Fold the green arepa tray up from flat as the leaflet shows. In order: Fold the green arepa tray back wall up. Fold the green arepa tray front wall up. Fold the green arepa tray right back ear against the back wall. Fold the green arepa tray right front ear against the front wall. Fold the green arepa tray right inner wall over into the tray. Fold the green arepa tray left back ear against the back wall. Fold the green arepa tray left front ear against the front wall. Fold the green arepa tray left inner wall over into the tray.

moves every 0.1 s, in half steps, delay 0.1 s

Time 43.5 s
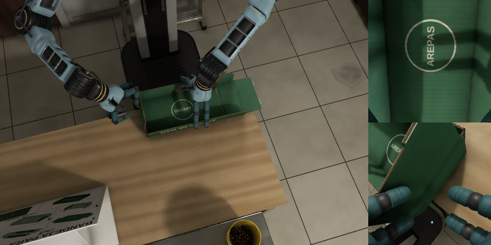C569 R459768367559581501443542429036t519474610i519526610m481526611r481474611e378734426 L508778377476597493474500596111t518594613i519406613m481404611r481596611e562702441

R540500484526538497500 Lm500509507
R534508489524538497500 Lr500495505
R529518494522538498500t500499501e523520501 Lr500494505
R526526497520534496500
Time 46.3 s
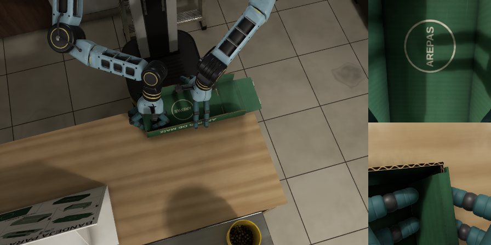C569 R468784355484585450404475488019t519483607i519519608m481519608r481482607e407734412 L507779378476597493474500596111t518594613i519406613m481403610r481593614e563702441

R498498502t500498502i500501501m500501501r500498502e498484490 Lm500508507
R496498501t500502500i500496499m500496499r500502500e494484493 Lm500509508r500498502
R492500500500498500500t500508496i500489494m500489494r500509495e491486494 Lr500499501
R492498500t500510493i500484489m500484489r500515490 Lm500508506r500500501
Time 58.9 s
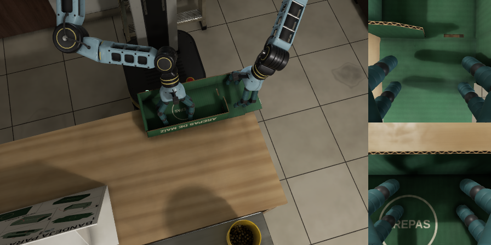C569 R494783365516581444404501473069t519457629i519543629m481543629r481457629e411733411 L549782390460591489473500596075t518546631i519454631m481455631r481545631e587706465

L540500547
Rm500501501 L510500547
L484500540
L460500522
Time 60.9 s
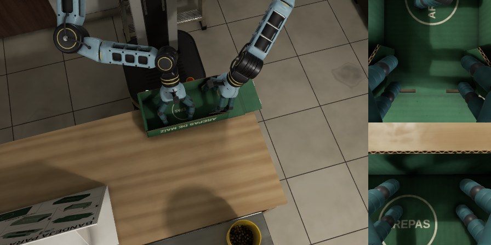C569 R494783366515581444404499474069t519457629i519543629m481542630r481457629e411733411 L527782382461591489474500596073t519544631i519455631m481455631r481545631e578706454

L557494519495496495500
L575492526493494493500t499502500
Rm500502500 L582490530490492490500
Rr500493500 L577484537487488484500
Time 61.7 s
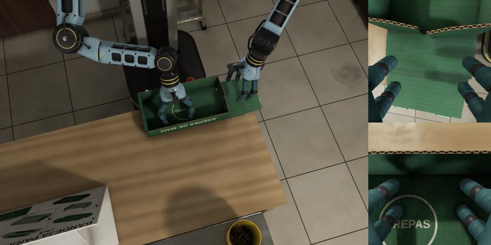C569 R494783366516581444404500473069t519457629i519543629m481543629r481457629e411733411 L549778394477593472465519592076t518546631i519454631m481454631r481545631e591701472

Rm500502501 L557504568473488477500t500496496i500505494m500505494r500495493
L550518555470488473500t500497496i500503497m500503497r500498498
L541532539470488471500t500496500i500505501m500504501r500496499
L530546527472490475500t500498495i500503493m500502493r500497492
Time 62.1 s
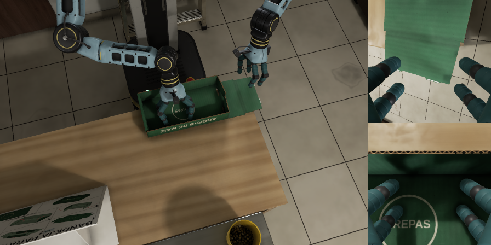C569 R494783366516581444404500473069t519457629i519543629m481543629r481457629e411733411 L559779404493589455463540584065t518541628i519459628m481460628r481540628e597700489

L520550516476494480500t500496491i500503491m500503491
L509546513r500498492
L502538508t500489487i500511487m500511487r500490488
L499530504t500498498i500502499m500502499r500499499
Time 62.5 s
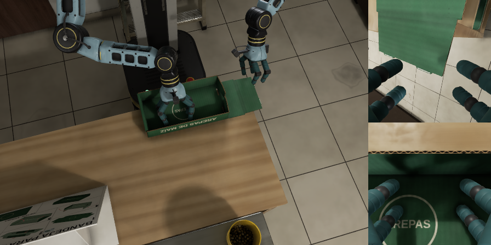C569 R494783366516581444404500473069t519457629i519543629m481543629r481457629e411733411 L563787407504583444465554576056t518536619i519463620m481463620r481536619e597704493

L498524502500500498500t500501500i500500499m500500499r500500499
Lt500496496i500504495m500504495r500496496
Lt500494495i500505495m500505495r500495495
Li500505495m500505495r500495495
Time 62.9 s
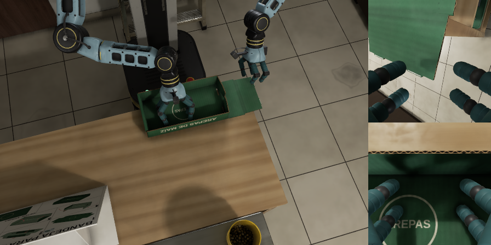C569 R494783366516581444404500473069t519457629i519543629m481543629r481457629e411733411 L563791408505582443465555576044t519530614i519469615m481469615r481530615e597705492

Lt500498498i500503497m500503497r500497497
Lt500498499i500503499m500503499r500497499
Lt500500499i500500499m500500499r500500499
Rr500492501 Lt500499499i500502499m500502499r500498499
L500502498t500500499i500500499m500500499r500500499
L501506494498498498500e497500486
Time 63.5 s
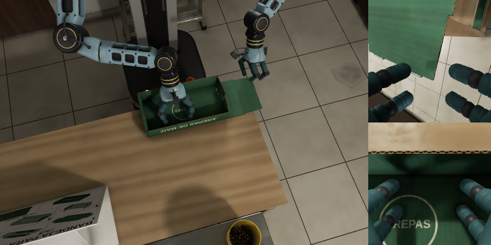C569 R494783366516581444404500473069t519457629i519543629m481543629r481457629e411733411 L563791408505582443465555576036t519526611i519474611m481474611r481526611e597706492

L503514485495496497500
L507514474493496497500
Rr500492500 L510510467496494501500
L510504467497492505500
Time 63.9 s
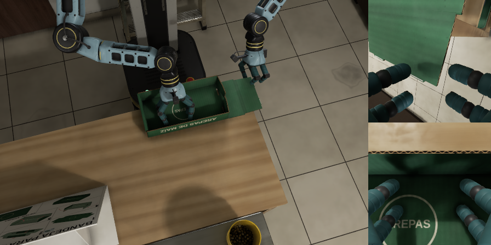C569 R494783366516581444404500473069t519457629i519543629m481543629r481457629e411733411 L564793405507581441464557574036t519526610i519474611m481474611r481526610e596706490

L511500473498490509500
L511490483499484515500
Rm500502500 L509476496499478523500
L507466505498472531500
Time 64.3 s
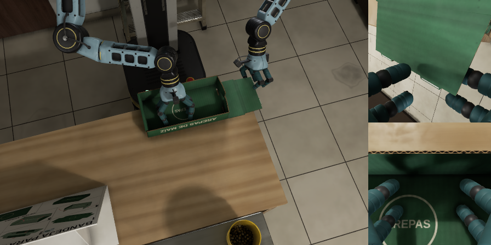C569 R494783366516581444404500473069t519457629i519543629m481543629r481457629e411733411 L566792401506581441456555571036t519526610i519474611m481474611r481526610e596707487

L502460510499470535500
L498458509501470536500
L491456506504472538500
Rm500502501 L484458503506474540500
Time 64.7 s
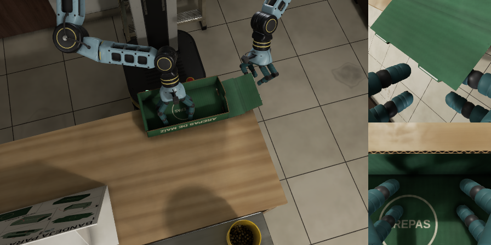C569 R494783366516581444404500473069t519457629i519543629m481543629r481457629e411733411 L566786402500581441434544561036t519526610i519474611m481474611r481526610e597704493

L478460502506478542500
L472462502511480543500
L463464499515484542500t500500501
L456468495519488541500
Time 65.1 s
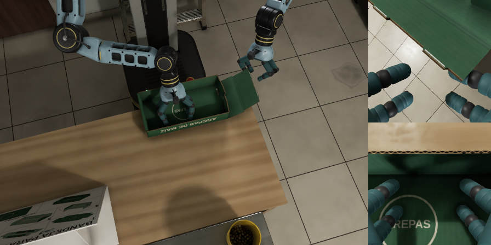C569 R494783366516581444404500473069t519457629i519543629m481543629r481457629e411733411 L562779403488582444418523552036t519526610i519474611m481474611r481526610e598702496

Rr500491500 L449472490522492540500
L444478487525498542500
L441484483522502540500t500500499
L441486481520504539500
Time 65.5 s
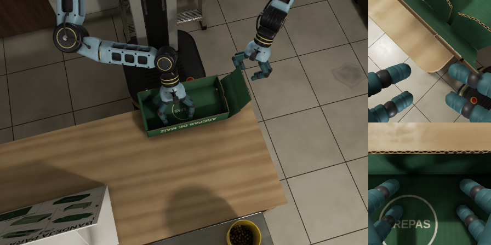C569 R494783366516581444404500473069t519457629i519543629m481543629r481457629e411733411 L554774402470584454413496549036t519527611i519474611m481474611r481526610e598701493

L443488481519504535500e490504451
L447484472520502529500e490498449
Rm500502501 L454478463521496522500
L459476451522488518500
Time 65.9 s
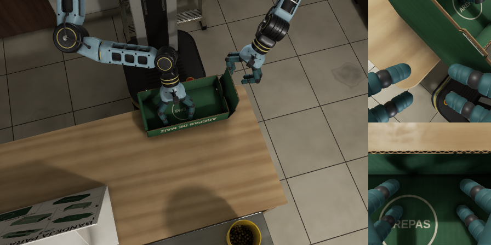C569 R494783366516581444404500473069t519457629i519543629m481543629r481457629e411733411 L544772398453581464417474549036t519526610i519474611m481474611r481526610e596701486

L466476444524482516500
L470484443524476516500
L473490446524470516500
L475496456524466516500
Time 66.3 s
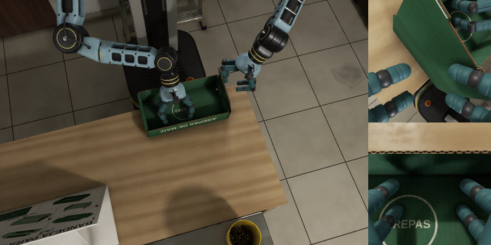C569 R494783366516581444404500473069t519457629i519543629m481543629r481457629e411734411 L538768389449581470416459535036t519526610i519474611m481474611r481526610e593701475

L476500462522462516500
L478506470520460516500
L479514476517462515500t500501501
L480522482517464513500
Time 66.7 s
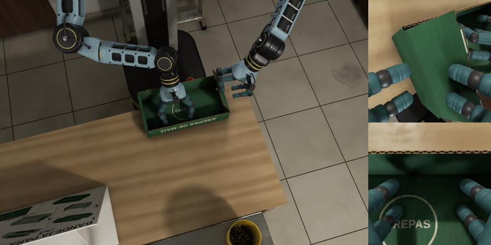C569 R494783366516581444404500473069t519457629i519543629m481543629r481457629e411734411 L535768383447579469415448510035t519526610i519474611m481474611r481526610e590702468

L481530486515466511500r500501501
L483534487510470510500
L485538489507472507500r500503503
L490538492504474501500
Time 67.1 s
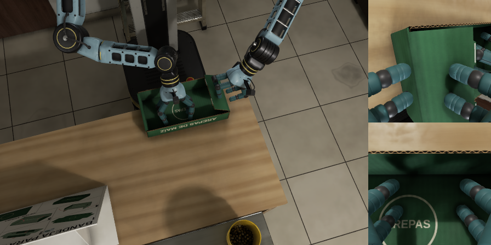C569 R494783366516581444404500473069t519457629i519543629m481543629r481457629e411734411 L532773381448578466419442490036t519527611i519474611m481474611r481524609e588703466

Rm500503501 L491536494502478498500r500503503
L494530491498484490500
L497524486496492482500r500502502e485480475
Rr500491501 L498518482496496472500e476466462
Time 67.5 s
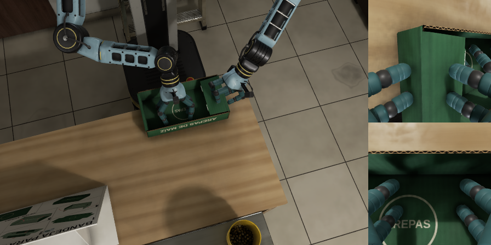C569 R494783366515581444404500473069t519457629i519543629m481543629r481457629e411734411 L531778379454580461420443479036t519527611i519474611m481474610r481527611e587703464

L500514478496498462500
L500510478495498456500
L500510480496498452500
L499508486496496450500r500500499
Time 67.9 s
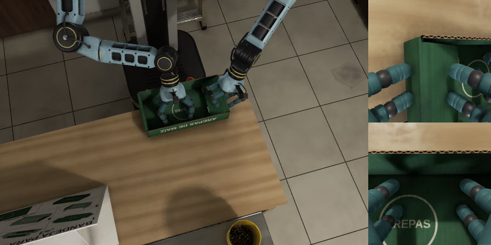C569 R494783366516581444404500473069t519457629i519543629m481543629r481457629e411733411 L531781377472587459410461479036t519527611i519474611m481474611r481528612e582697457

L500510490496494450500r500499499
L498508492498492449500r500499499
L500508492498490451500
L501508494502488451500
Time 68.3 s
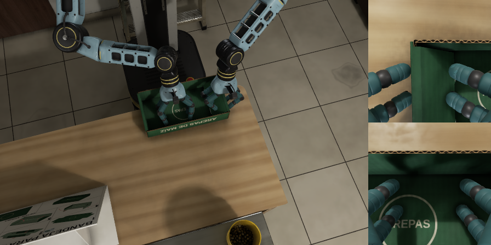C569 R494783366516581444404500473069t519457629i519543629m481542629r481457629e411733411 L532782375498591458404487476036t519527611i519474611m481473611r481527611e575692450

Rr500492500 L501508494505484452500e436512454
L503510493507482454500e434518458
L503510495508480458500t500499499
L505508497505484466500t500497499i500504499m500504499r500496499
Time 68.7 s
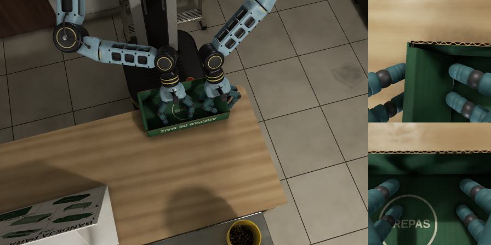C569 R494783366516581444404500473069t519457629i519543629m481543629r481457629e411733411 L533783375526589461406513468037t519527611i519473611m481473611r481526611e565693442

L505504497504488479500t500493497i500511495m500511495r500489495
Rm500504500 L506504499502494487500t500490495i500517491m500517491r500484491
Rr500492499 L506502501t500489494i500519488m500519488r500482489
Lt500496498i500512493m500512493r500491495
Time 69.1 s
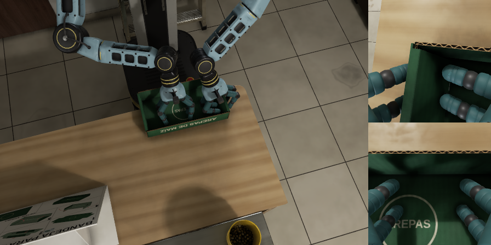C569 R494783366516581444404500473069t519457629i519543629m481543629r481458629e411734411 L535784375539585465411525462022t519518607i519480609m481479609r481517606e558695439

L500500500502500498500t500500502i500499500m500499500r500503503
Rr500490500 L500500502t500501502i500502500m500502500r500500502
Rm500502500 L502500502t500498500i500507497m500507497r500495499
R497522505m500502501 L507500503502502500500t500494496i500513492m500513492r500489494
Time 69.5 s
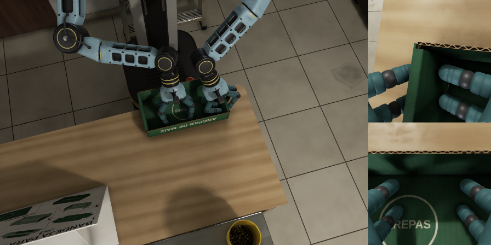C569 R494783366515581444404500473069t519457629i519543629m481543629r481457628e411734411 L535784375539585465411525462020t519516608i519480609m481480609r481518608e559695439

Rm500503501r500491501 L507498503500502500500t500491493i500517488m500517488r500484490
L507498503500502502500t500494496i500515490m500515490r500485491
Rr500492501 L505498503498504502500t500494495i500515488m500516488r500483488
L500496502499504504500i500513489m500513489r500487490
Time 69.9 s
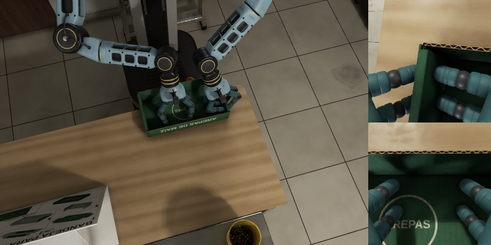C569 R494783366516581444404500473069t519457629i519543629m481543629r481457629e411734411 L537784375537586465410523462008t519511606i519486607m481486607r481513606e560694440

L498494500497506505500i500511491m500511491r500491494
L496492499495506507500t500492495i500513492m500513492r500491498
Rm500502501 L498492498494506509500
Rr500490501 L497492496496506509500r500491497
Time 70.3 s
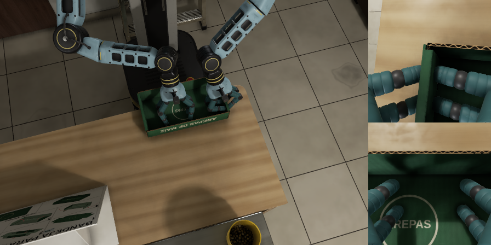C569 R494783366516582444404500473069t519457629i519543629m481543629r481458629e411734411 L537784375533587462408519465004t519509605i519489607m481489606r481509604e563694441

Lt500492494i500513489m500512490r500491495
L497496496498502502500t500492493
Rm500502501
hold
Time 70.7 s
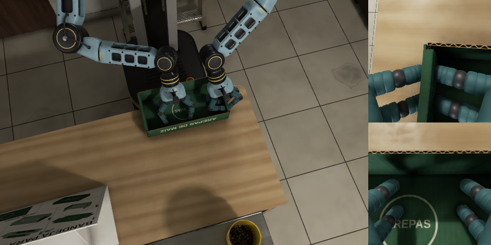C569 R494783366516581444404500473069t519457629i519543629m481543629r481458629e411733411 L537784375529587460407515466003t519509606i519490607m481489607r481509605e565694443

Rr500490500
L500496498496502501500i500511490m500511491r500492496
L500496498486506503500t500493494i500510491m500509492r500494497
L498496498477508507500t500494495i500509493m500508494r500495499
Rr500490500 L498498498471510508500i500508493r500496499
L498500498473510508500t500495495m500507495r500497500
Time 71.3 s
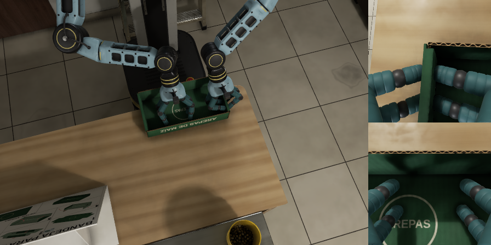C569 R494783366516582444404500473069t519457629i519543629m481543629r481457629e411733411 L537784375526585454406511468003t519509606i519489608m481489607r481509605e568694444

L498502498475510507500m500506496
L498502498481506506500m500506497r500498501
L498504500484504503500m500505498
L498506500i500508493m500505499
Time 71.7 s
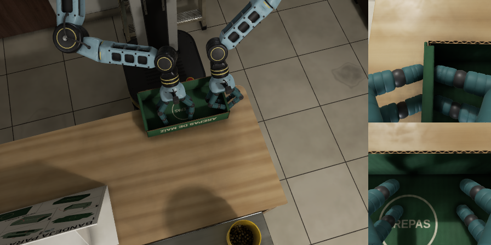C569 R494783366516581444404500473069t519457629i519543629m481543629r481457629e411733411 L537783374519579442404503472004t519509606i519489608m481489605r481509605e572695447

L498510500494500499500
L498516500495498497500
L498520500m500504500
Rr500490499 L498526500497496495500
